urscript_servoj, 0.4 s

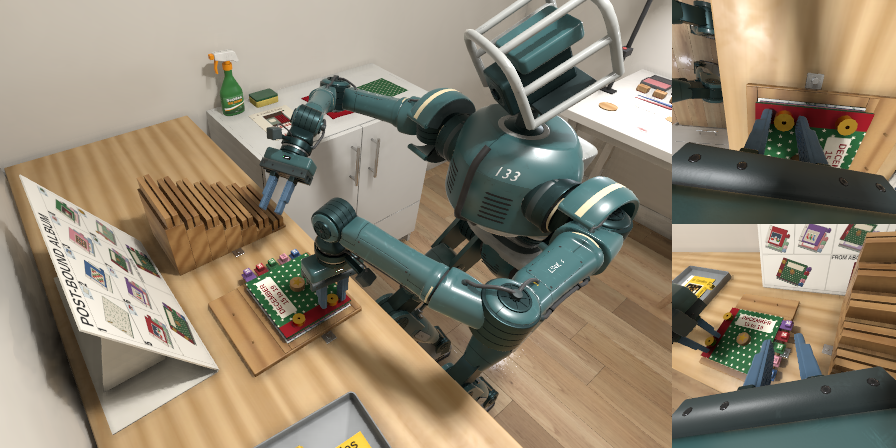R joints 79 69 -66 121 -104 52 21, 515 -200 146, 67 46 -58, 57 -82 0, 28. L joints 92 13 -84 81 -89 97 156, 489 15 53, 0 0 -100, 100 -2 0, 32. Torso joints 257. Base. Camera 775 483 749, -39 -63 -67, -86 51 2
servoj([1.3827, 1.2010, -1.1595, 2.1042, -1.8151, 0.9009, 0.3682]) # right
rq_move(190) # right
servoj([1.6093, 0.2356, -1.4672, 1.4103, -1.5531, 1.6885, 2.7313]) # left
rq_move(180) # left
set_torso([0.257])
set_base([0.000, 0.000, 0.0000])

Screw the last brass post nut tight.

servoj([1.6099, 0.2357, -1.4675, 1.4105, -1.5525, 1.6885, 2.8536]) # left
rq_move(207) # left
set_base([0.000, 0.000, 0.0002])
